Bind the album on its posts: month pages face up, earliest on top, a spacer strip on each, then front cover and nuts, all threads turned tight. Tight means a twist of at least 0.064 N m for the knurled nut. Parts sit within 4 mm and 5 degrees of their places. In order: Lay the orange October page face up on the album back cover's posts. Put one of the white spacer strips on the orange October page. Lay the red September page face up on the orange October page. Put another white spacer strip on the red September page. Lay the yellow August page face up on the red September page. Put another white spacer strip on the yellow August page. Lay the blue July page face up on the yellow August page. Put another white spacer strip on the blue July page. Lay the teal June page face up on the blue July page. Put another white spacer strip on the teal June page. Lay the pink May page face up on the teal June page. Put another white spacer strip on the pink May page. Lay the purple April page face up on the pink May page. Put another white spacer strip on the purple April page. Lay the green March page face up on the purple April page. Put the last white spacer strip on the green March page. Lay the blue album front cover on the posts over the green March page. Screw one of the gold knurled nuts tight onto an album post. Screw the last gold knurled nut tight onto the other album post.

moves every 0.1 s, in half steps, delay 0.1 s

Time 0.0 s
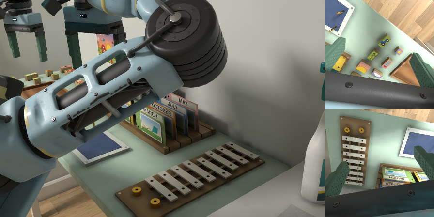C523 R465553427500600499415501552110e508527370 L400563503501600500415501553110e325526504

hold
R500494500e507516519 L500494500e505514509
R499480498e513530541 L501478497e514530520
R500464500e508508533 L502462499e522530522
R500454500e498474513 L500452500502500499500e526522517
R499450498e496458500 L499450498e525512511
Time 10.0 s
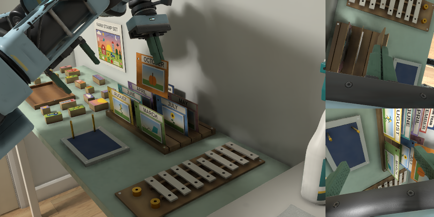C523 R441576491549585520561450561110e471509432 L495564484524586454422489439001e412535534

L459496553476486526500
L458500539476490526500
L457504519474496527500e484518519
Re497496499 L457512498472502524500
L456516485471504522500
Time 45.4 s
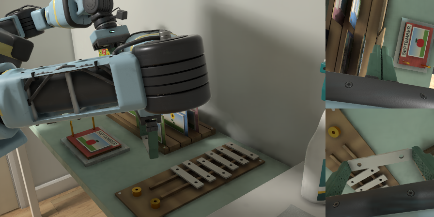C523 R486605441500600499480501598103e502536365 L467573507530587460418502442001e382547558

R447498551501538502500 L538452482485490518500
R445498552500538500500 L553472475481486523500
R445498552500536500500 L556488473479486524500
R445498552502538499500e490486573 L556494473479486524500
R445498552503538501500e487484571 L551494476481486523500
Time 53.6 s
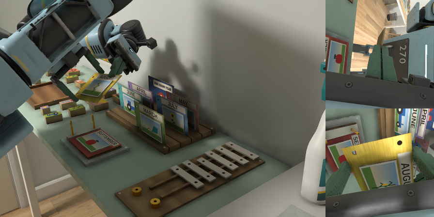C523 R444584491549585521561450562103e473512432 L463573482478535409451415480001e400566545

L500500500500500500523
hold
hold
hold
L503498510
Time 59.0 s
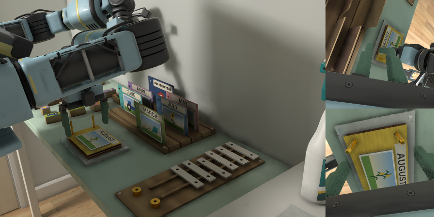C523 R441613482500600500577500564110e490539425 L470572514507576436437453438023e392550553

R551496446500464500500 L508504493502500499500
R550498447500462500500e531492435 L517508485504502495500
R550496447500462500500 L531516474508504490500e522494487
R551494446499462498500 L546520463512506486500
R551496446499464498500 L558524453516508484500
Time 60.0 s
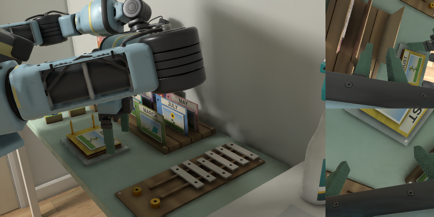C523 R468609453500600500517500599110e504538386 L492582496518585450424480438023e408551541

R554498446498464501500e498496427 L560524452515508482500
R556500450499464498500 L552522459513506483500
R558500453499462498500 L538514470511504487500
R564504455500462500500 L522510482507502491500
R568508457500462500500 L510504494
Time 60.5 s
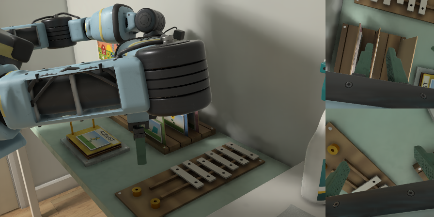C523 R483609439500600500481500598110e503539366 L507588484529587459418500442023e418551529

R572510461499462498500 L502502499
R578512467499464498500
R580516473500466500500e493506474
R563514481500474500500
R543510490499484498500
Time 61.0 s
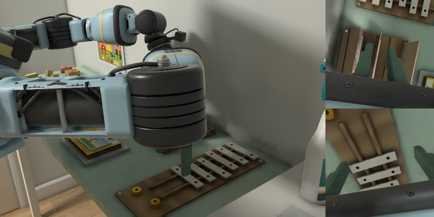C523 R503612429500600500449499586110e500542353 L508589483531587460418502442023e418551528

R520506498499492498500
hold
R500500500
hold
R500502500 L500502500
R500508500 L503510501
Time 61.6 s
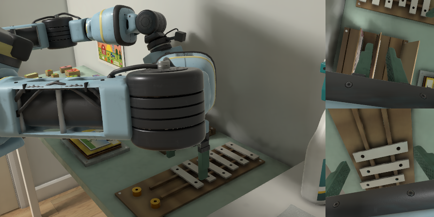C523 R509613428500600500442500582110e500543352 L508589483531587460418502442023e418550528

R500516500500498500500 L503522501
R500526500 L503536501
R498532501 L503542501
R498526501 L503534501
R500516500 L501522502
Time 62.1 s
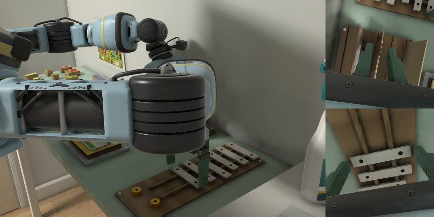C523 R509619428500600500442500581110e500545353 L509596484530587460418502442023e418554527

L500512500
hold
hold
hold
R500500500500498500494 L498500501500500500494
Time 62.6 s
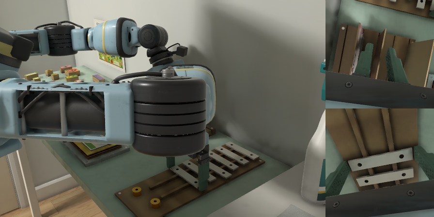C523 R509621428500600500442500581110e501546353 L509599484531587460418502442023e418556527

hold
R500500500500500500494 L500500500500500500494
R500500500500500500494
L500500500500502500496
hold
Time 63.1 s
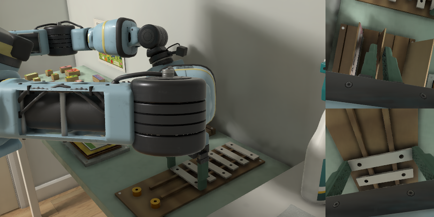C523 R509621428500600500441500581103e501546353 L509599484531587460418502442005e418556527

L500500500500500500497
hold
hold
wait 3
R500496500
R500486500
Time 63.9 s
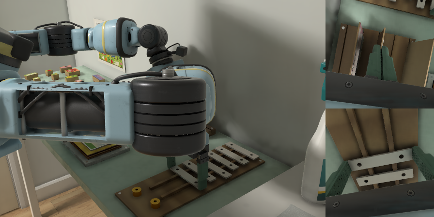C523 R509621428500600500441500581103e501546353 L509599484531587460418502442001e418556527

R492470502500504500500 L500494500
R479454503500508500500 L500488500
R454450509500516500500e498474501 L500470500e500494500
R426456517500528500500 L500448500e504466500
R415466525498534501500 L500430500
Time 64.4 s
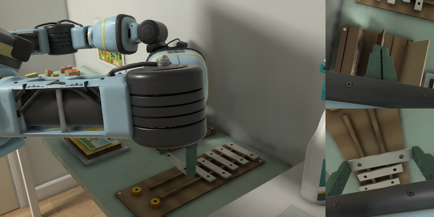C523 R502611429501600500449500586103e500542353 L509594484530586460418502443001e418555527

R418476535499536503500 L500416500
R430486542501538502500 L500414500
R435490546501538502500e509480562 L500410500
R441492549501538502500 L487422505497496507500
R445494552500538500500 L465440519488492514500
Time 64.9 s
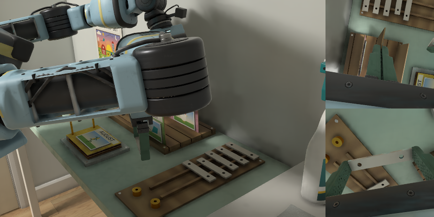C523 R481605440500600500482500598103e503537365 L508571484530587460418502443001e419542526

R446496554500538500500 L448462534482488520500
R447496555501538502500 L440480541479486524500
R447496555501538502500 L439492542479486527500e462506546
R450498553500538500500 L439494539479486527500
R449498554500538500500 L447494532483488522500
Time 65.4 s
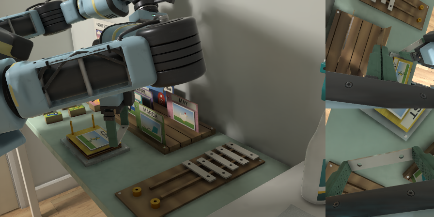C523 R467604455500600500518500598103e503534386 L493563493518584448428475435001e413540535

R449498554501536502500 L465500523488492514500
R450496556503536501500e478488572 L481498511492496507500
R451498555502538499500
R450496553500538500500
R449496554501538502500
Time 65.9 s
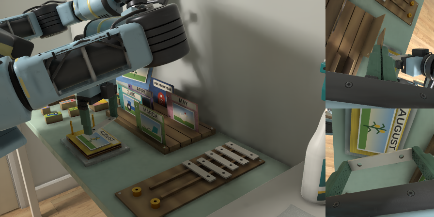C523 R453604470500600500552500586103e498532407 L487563497513580442434463434001e407543541

R449498554500538500500
R450498556500538500500
R453502554502534499500
R455508550503526501500e462498553
R465512539501518502500 L500500500
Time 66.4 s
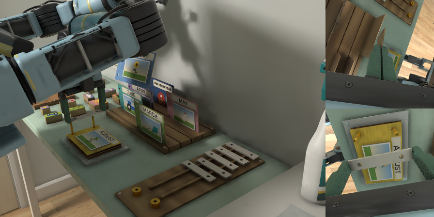C523 R439604485500600500578500563103e488531425 L487563497513580442434463434001e407543541

R479512524
R492510510
R498504504
hold
hold
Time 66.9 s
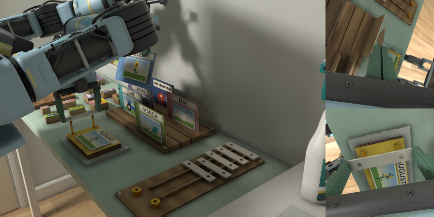C523 R435606490500600500581500559103e483532432 L487563497513580442434463434001e407543541

hold
R502502499
R501508502
R500516500
R500518500
R500516500
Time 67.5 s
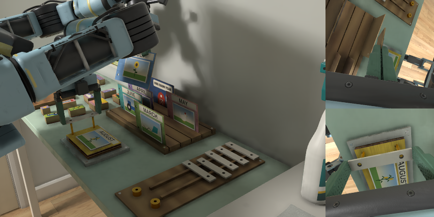C523 R435608490500600500581500559103e483533432 L487563497513580442434463434001e407543541

R500512500
hold
hold
hold
R500506500
R500514500
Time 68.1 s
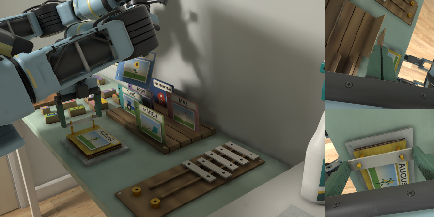C523 R435610490500600500581500559103e483535433 L487563497513580442434463434001e407543541

R500526500
R500534500
R500530500
R500520500
R500510500
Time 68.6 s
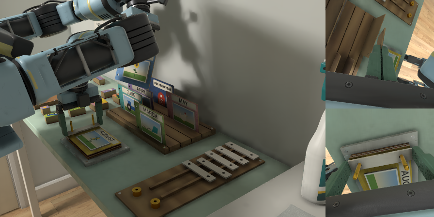C523 R435617490500600500581500559103e483539434 L487563497513580442434463434001e407543541

hold
hold
R500500500500500500510
hold
R500496500
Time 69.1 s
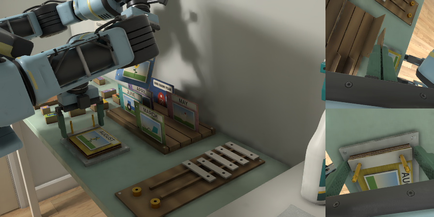C523 R435618490500600500581500559110e483540434 L487563497513580442434463434001e407543541

R500480500
R500460500499500498500 L499500498498500501500
R503434501502498492500 L492504495494502506500
R505416501505496485500 L482508490489504509500
R509418499509496476500e480424493 L470514478479506512500
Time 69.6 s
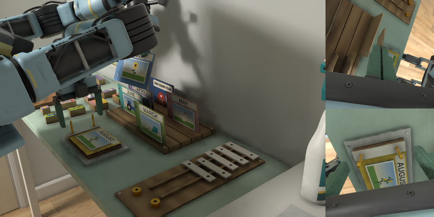C523 R435607490504600501580496560110e483534433 L485563497510579439435459436001e407543541

R511426498511494468500 L460518473473508516500e487534513
R511432498512494465500 L455520471470508520500
R512436500513494467500 L456518470470508520500
R513436499512494465500 L456520470468508521500
R512436500512494465500 L456518470467508520500
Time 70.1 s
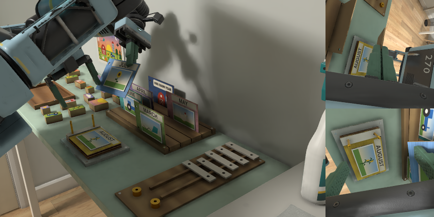C523 R439587489533594513571466562110e475515432 L474568489493561421440434455001e405553543

R507448500510494473500e477470497 L457518472467508520500
R505464501508496481500e496498500 L458518474470508520500
R504482500e500508504 L469514479479508515500
R502494499500500496500 L480508486485506509500
L490502495491502505500
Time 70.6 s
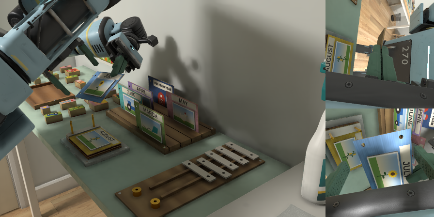C523 R440577489549585520561450561110e471508431 L464573483479537409450417478001e401567545

hold
hold
hold
R505508504
R510514505501500502500
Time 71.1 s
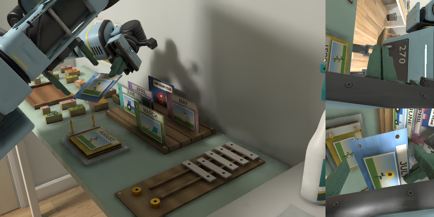C523 R440577489550584520561450561110e470508432 L463573482478534409451415480001e401569544

R516522507499498503500
R516528507
R513522506
R509514504
hold
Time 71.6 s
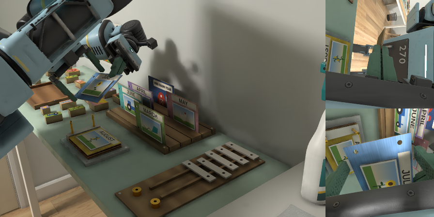C523 R444583491549585520561451562110e473512432 L464573482478534409451415480001e401569544

R500502500
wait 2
R500500500500500500494
hold
R500500500500500500494
hold
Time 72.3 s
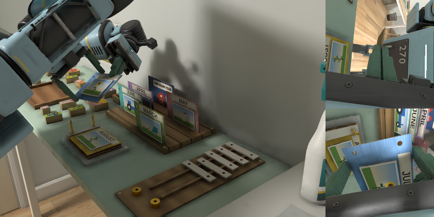C523 R444583491549585520561451562104e473512432 L463573482478534409451415480001e401569544

R500500500500500500494
hold
hold
hold
L500500500500500500523
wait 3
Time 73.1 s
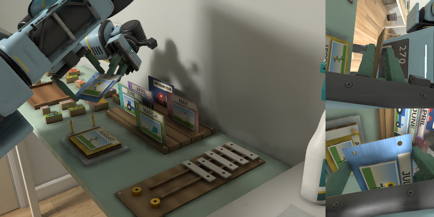C523 R444583491549585520561451562103e473512432 L463573482478534409451415480024e401569544

hold
hold
L502496508
L506490525
R499504498499500503500 L511486545505500497500
R496508498498502508500 L514488566514496492500
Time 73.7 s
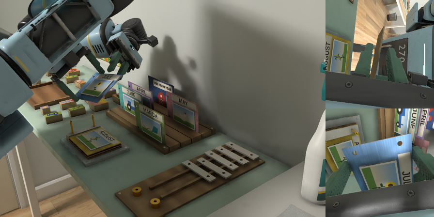C523 R444584491548585520561451562103e473512432 L464572486478535409451415480024e401568544

R494518494495504515500 L516492570521494488500
R490528492491504524500 L513500560527492484500
R488536488490506530500 L511506549532490483500
R489540486487508533500 L510508548532490483500
R486542485487506533500 L509508546531492481500
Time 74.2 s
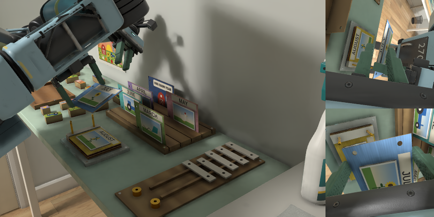C523 R442591489531594512572469562103e479518431 L468571502491557419442430457024e399559548

R486540485488506535500 L510506548531492481500e476468519
R487544487489508532500 L510504543527492484500
R488550488490506527500 L507504531522494487500
R493546492492504519500 L504504519514496492500
R496532498e506520499 L502500508
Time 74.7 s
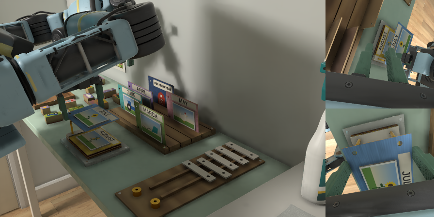C523 R439603485502600501581498559103e487533428 L470572513506576435437452439024e393552553

R499516498499500503500e502504499
hold
R500500500
hold
hold
R500504500
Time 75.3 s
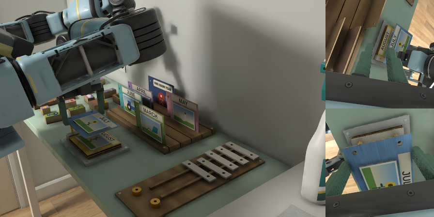C523 R438606485500600500581500559103e488536428 L470572514507576436437453438024e393552553

R500508500
R500516500
R500520500
R500518500
R500510500
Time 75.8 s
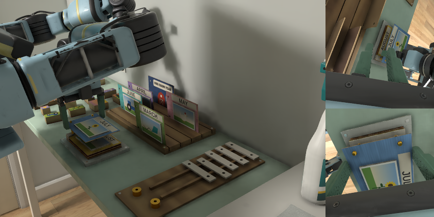C523 R438610485500600500581500559103e488537428 L470572513507576436437453438024e393552553

R500504500
hold
hold
R500514500
R500528500
R500532500
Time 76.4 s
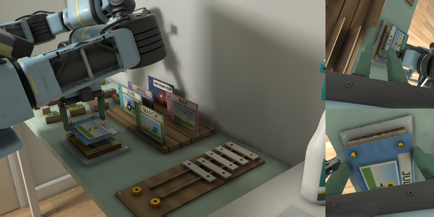C523 R438612485500600500581500559103e488539428 L470572513507576436437453438024e393552553

R500528500
R500516500
R500506500
hold
hold
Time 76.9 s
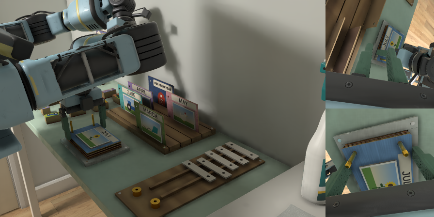C523 R438618485500600500581500559103e487542429 L470572513507576436437453438024e393552553

R500500500500500500510
hold
hold
hold
R500496500
R500486500
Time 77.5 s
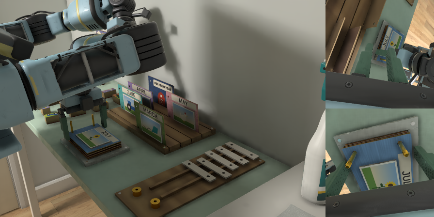C523 R438618485500600500581500559110e487542429 L470572513507576436437453438024e393552553

R508474493500494500500
R518464480500486500500
R532466464500478500500
R547480451500470500500
R554492442500464500500e538490431 L502504499503500498500
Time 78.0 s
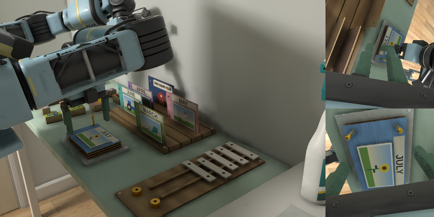C523 R443610480500600500573500569110e491538423 L470572514507576436437453438024e393552553

R556496441500462500500e534490428 L503512498508502493500
R554496442500462500500 L504522500511506487500
R554498442499464498500 L509532499516510481500
R554496442499464498500 L511538498522512475500
R556496441500462500500 L511540498523512472500
